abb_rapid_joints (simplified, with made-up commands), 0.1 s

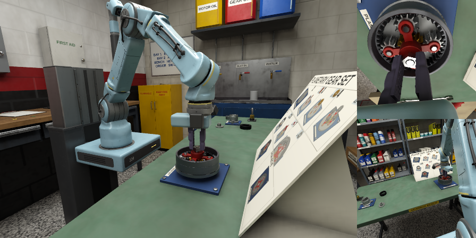R joints 19 33 -2 99 -13 57 49, 549 -180 87, 0 1 -100, 100 8 0, 18. Torso joints 495. Camera 698 -627 256, -42 89 -20, 91 42 -3
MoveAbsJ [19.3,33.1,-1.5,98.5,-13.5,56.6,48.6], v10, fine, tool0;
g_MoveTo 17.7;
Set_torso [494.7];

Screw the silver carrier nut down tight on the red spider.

MoveAbsJ [14.8,33.6,-9.2,98.2,-8.0,57.0,70.0], v400, fine, tool0;
g_MoveTo 0.0;
